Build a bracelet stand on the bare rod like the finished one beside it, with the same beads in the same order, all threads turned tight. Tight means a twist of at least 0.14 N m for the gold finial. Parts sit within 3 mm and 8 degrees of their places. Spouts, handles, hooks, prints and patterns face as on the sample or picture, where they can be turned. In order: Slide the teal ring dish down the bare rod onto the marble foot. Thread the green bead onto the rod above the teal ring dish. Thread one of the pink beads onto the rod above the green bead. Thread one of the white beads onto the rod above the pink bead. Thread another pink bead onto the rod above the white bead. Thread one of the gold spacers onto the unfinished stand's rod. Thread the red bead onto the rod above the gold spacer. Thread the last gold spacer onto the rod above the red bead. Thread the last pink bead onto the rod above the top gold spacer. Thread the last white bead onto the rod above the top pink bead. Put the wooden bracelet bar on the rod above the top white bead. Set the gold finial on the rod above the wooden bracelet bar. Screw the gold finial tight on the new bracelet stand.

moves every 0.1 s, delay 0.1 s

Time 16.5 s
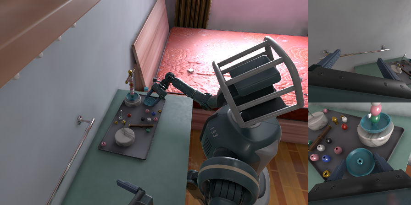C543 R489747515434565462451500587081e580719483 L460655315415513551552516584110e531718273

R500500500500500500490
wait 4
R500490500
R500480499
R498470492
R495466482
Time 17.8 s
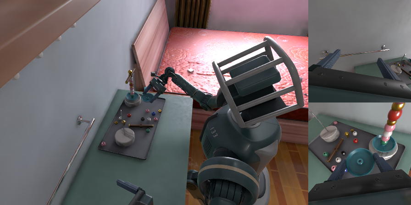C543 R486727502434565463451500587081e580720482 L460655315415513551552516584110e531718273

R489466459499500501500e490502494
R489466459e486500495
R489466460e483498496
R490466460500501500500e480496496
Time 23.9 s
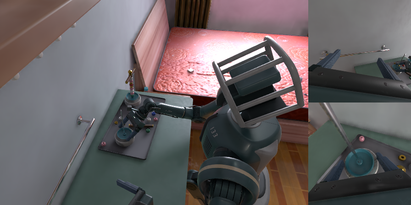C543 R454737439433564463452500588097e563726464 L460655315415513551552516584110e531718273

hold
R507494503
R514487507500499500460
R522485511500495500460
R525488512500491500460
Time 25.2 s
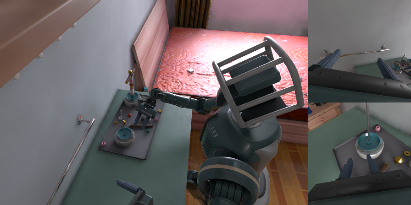C543 R475734447456564437418500557042e572721477 L460655315415513551552516584110e531718273

R521506507499481500500
R521506508500481500500
R518505506500484500500
R513504505500487500500
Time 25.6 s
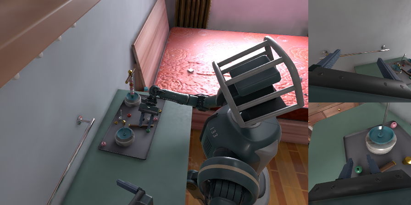C543 R484736450475564427406500533042e571719481 L460655315415513551552516584110e531718273

R508503503
hold
hold
hold
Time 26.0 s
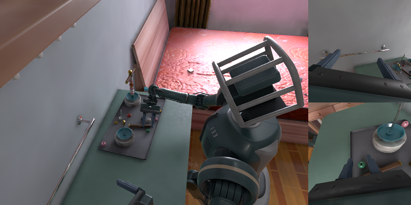C543 R488737451483564425402500522042e571717482 L460655315415513551552516584110e531718273

R499507500
R500514500e499505495
R500518500501499499500
R500516500
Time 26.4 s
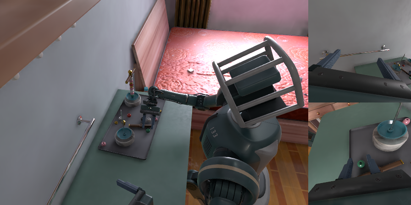C543 R488741451483564425402500522042e571718481 L460655315415513551552516584110e531718273

R500514500500500500500
R501513500
hold
hold
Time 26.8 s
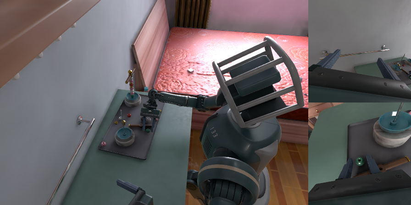C543 R488747451484564425402500521042e571719479 L460655315415513551552516584110e531718273

R499500500
R499500500500500500460
hold
R500500500
hold
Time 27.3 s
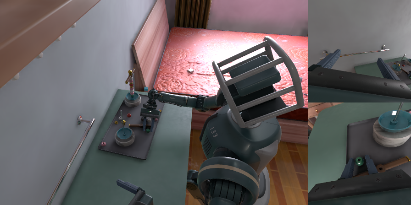C543 R488747451484564425402500521029e571719479 L460655315415513551552516584110e531718273

hold
hold
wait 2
R500490500
R500479500500501500500
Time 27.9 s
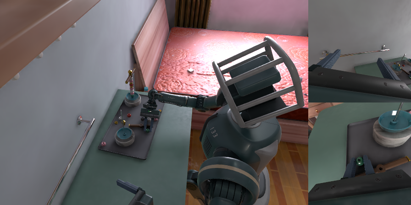C543 R488747451484564425402500521024e571719479 L460655315415513551552516584110e531718273

R495467499500504500500
R491462496500509500500
R485458494500514500500e496497501
R481457493500517500500
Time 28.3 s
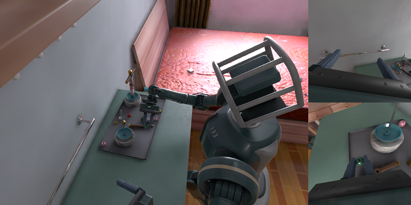C543 R486735451479564426404500527024e570717481 L460655315415513551552516584110e531718273

R479458492500519500500
R479458493500519500500
R479458493499519500500
R479458493499519500500e483493498
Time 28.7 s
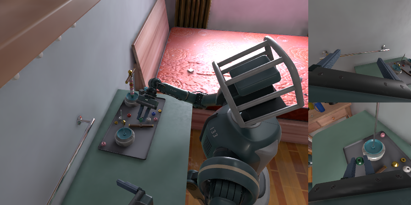C543 R478717448461565435414500551024e567715482 L460655315415513551552516584110e531718273

R479458492500520500500e480492496
R480458493500520500500
R480458494500519500500
R480460494499519500500
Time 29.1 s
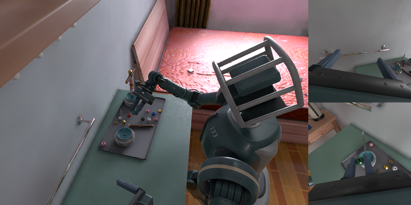C543 R469700445445565448431500573024e558711481 L460655315415513551552516584110e531718273

R477467491499516501500
R476478489500512501500
R477491489500506500500
R480500490
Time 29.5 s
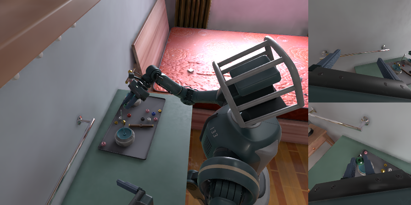C543 R460686441434564462450500586024e548704479 L460655315415513551552516584110e531718273

R488503494500501500500
R496501498
hold
hold
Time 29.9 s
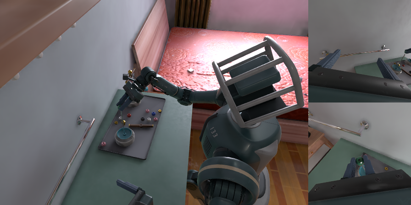C543 R454686439433565463452500588024e544702476 L460655315415513551552516584110e531718273

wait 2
R500501500
R501503500
R501504500
R501505500
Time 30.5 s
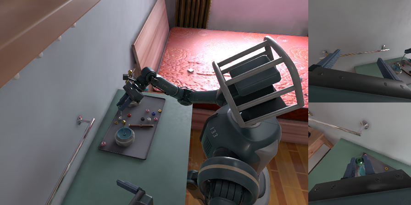C543 R454686439433565463452500588024e544703476 L460655315415513551552516584110e531718273

R500505500
R500505500
R500505500
R500505500
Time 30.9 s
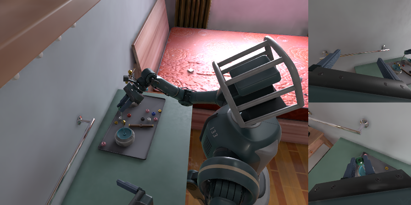C543 R454688439433565463452500588024e545704476 L460655315415513551552516584110e531718273

R500505500
R500505500
R500504500
hold
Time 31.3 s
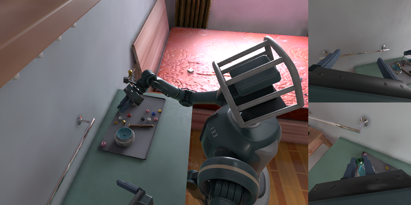C543 R454691439433565463452500588024e546705476 L460655315415513551552516584110e531718273

hold
hold
R500509500
R500520500
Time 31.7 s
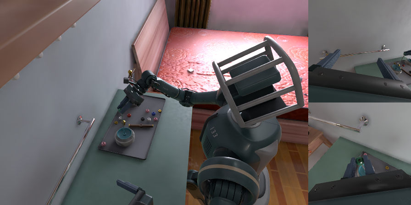C543 R454691439433564463452500588024e546705476 L460655315415513551552516584110e531718273

R501533500
R501539499499500500500
R500544499
R500544499e518520493
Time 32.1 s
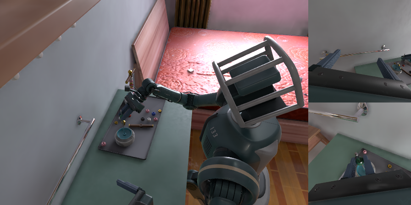C543 R454705439433564463452500588024e552711476 L460655315415513551552516584110e531718273

R500544499e517519492
R500544499
R500541499
R500535499
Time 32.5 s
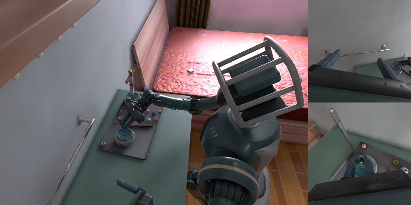C543 R454724439433564463452500588024e559719473 L460655315415513551552516584110e531718273

R500525499
R500516499500500500516
R500507499
R500502499
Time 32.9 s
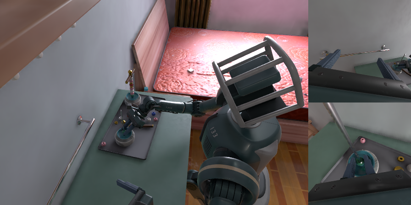C543 R455734438433564463452500588030e562722471 L460655315415513551552516584110e531718273

hold
hold
hold
R506493504
R514487509
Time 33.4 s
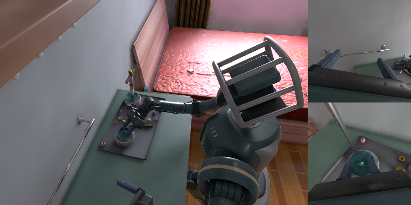C543 R455734438433564463452500588040e563722471 L460655315415513551552516584110e531718273

R521485518500503500503
R524489527500506500500
R524497538500511500500
R523506547500515500500e535503511
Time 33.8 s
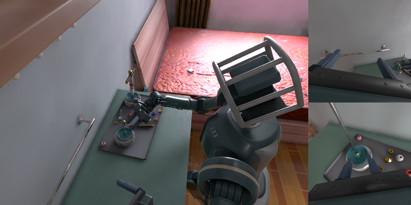C543 R464728447431564467457500590043e569721476 L460655315415513551552516584110e531718273

R522510551500517500500
R522511551500517500500
R522510551500518500500
R523511552500518500500
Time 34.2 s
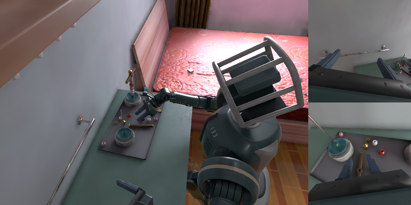C543 R473732468425564484480500598043e584722481 L460655315415513551552516584110e531718273

R523510551500517500500
R522510549500516499500
R518508539500514499500
R513506528501510500500
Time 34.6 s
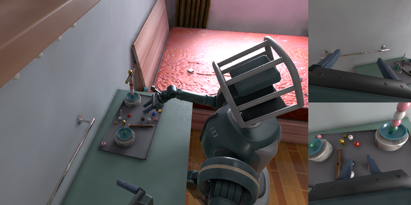C543 R483736489424564503504501600043e597721483 L460655315415513551552516584110e531718273

R507503514501505500500
R502502505
hold
hold
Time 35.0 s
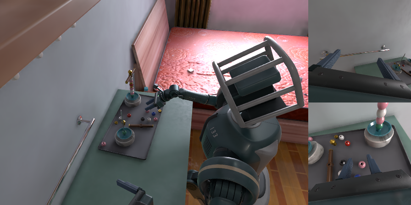C543 R486738494424564508511500599043e601720483 L460655315415513551552516584110e531718273

R500507500
R500515501
R500518501
R500517501
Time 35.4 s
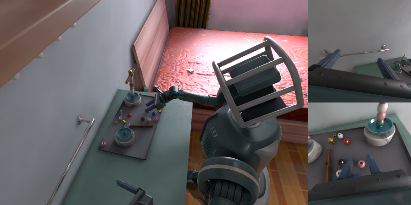C543 R485742494424564508510500599043e601721482 L460655315415513551552516584110e531718273

R500515500
R500513500
R500508500
hold
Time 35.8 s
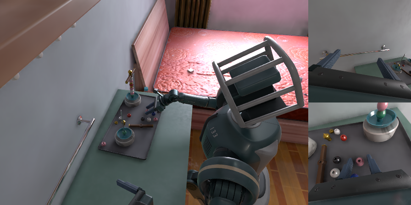C543 R485747494424564508510500599043e602722480 L460655315415513551552516584110e531718273

hold
R500500499500501500460
R500500500500501500460
R500500500499500500462
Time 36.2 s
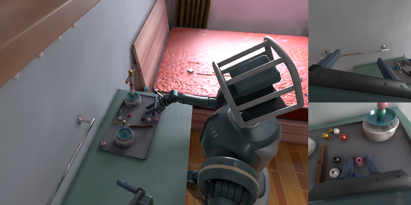C543 R485748494424564509511500599033e602723480 L460655315415513551552516584110e531718273

hold
hold
hold
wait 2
R500491500
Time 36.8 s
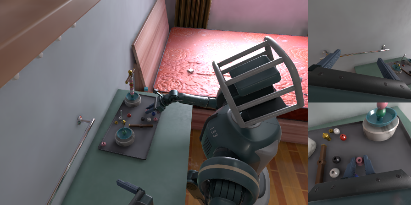C543 R485748494424564508511501599024e602723480 L460655315415513551552516584110e531718273

R500480499
R497470493501498500500
R493465486501495500500
R487462476500491500500
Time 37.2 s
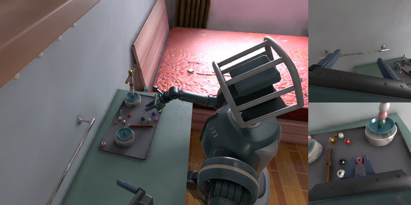C543 R485739492424564507509500600024e601721482 L460655315415513551552516584110e531718273

R483462468500488500500
R482462465500487500500e469495505
R482462464500487500500
R482462464499488500500
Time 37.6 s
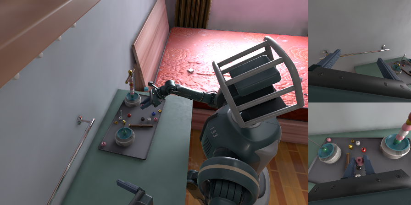C543 R478723480424564495493500600024e591718485 L460655315415513551552516584110e531718273

R482462465500488501500
R483462465500487501500
R483462465500487500500
R482462465499487500500
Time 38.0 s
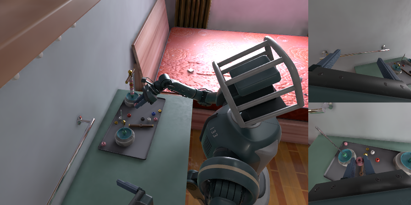C543 R470707465426564481475500597024e575714486 L460655315415513551552516584110e531718273

R482462465499488500500
R483462465500488500500e458483490
R483464466500488500500e459482487
R483474469500491501500
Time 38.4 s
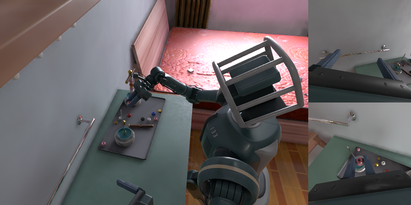C543 R463691450431564468458500591024e558707484 L460655315415513550552516584110e531718273

R482486473500494501500
R483496479
R486502484499499500500
R492503491
